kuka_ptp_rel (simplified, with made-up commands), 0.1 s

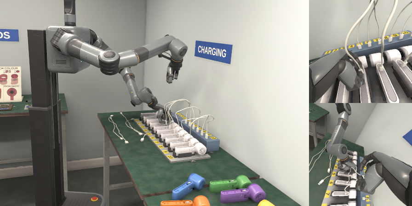R joints 61 38 -38 78 95 -88 -44, 617 -84 338, -9 -3 -100, -1 100 -3, 6, tips 17 31 108, 25 62 109, 6 44 75, -13 40 67. L joints 47 29 -83 80 8 -63 132, 614 24 68, 21 -30 -93, -82 -58 0, 0, tips 17 -35 107, 24 -52 109, 6 -45 63, -13 -42 57. Torso joints 793. Base. Camera 600 -1619 627, -4 97 -25, 100 5 5

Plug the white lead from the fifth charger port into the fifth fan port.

R: PTP_REL {A1 -0.06, A2 -0.08, A3 -0.06, A4 -0.17, A5 -0.06, A6 0.08, A7 -0.16}
R: GRIP(6.4)
L: PTP_REL {A1 0.61, A2 0.02, A3 -0.93, A4 -0.26, A5 0.43, A6 0.31, A7 0.72}
SET_torso({t1 1.3})
